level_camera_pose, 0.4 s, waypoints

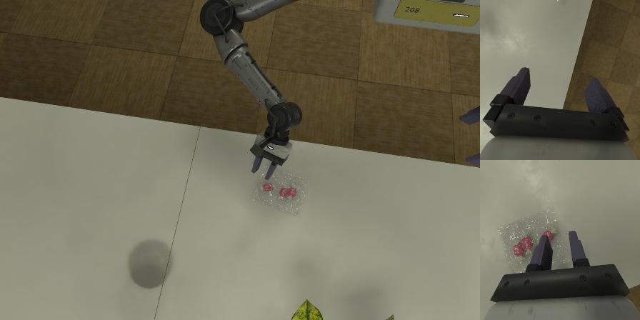R 63 1107 488, -31 77 -56, -88 0 48, 31. L 519 845 448, -52 85 5, 8 -2 100, 94. Base. Camera 1160, 0 91 43, 100 0 0
R516777372469577444412500548031 L630711362448585505508498600094 B500500500

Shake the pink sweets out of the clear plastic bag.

R515779371
